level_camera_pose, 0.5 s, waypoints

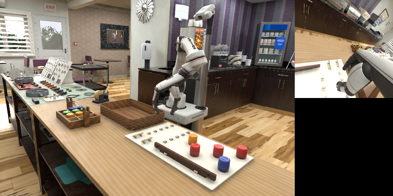R 97 312 946, -1 100 0, -100 -1 8, 31, tips 21 30 177, 22 103 178, 9 62 105, -14 57 94, -30 56 84. Base. Camera 1248, 1 25 97, 100 -3 0
R524578487499600500400499508031t500500500i500500500m500500500r500500500l500500500 B500500500

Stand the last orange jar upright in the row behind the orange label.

R555585474501600500400501508031i499500500
